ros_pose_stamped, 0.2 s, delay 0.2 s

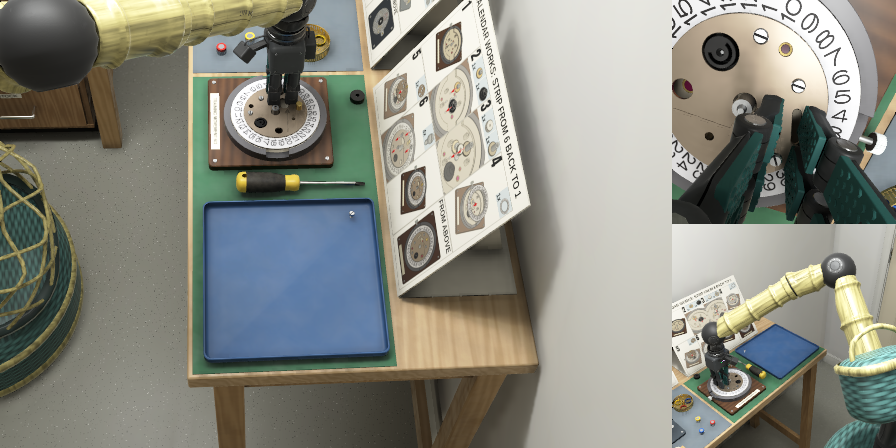R 727 -231 55, -2 0 -100, 10 100 0, 14. Camera 477 -1299 1396, 18 50 -85, 97 -23 7
pose: {position: {x: 0.7274, y: -0.2314, z: 0.0549}, orientation: {x: -0.048, y: -0.999, z: 0.000, w: 0.010}}
gripper: {position: 0.0139}

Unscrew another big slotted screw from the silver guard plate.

pose: {position: {x: 0.7305, y: -0.2233, z: 0.0696}, orientation: {x: -0.266, y: -0.964, z: -0.001, w: 0.011}}
gripper: {position: 0.0167}
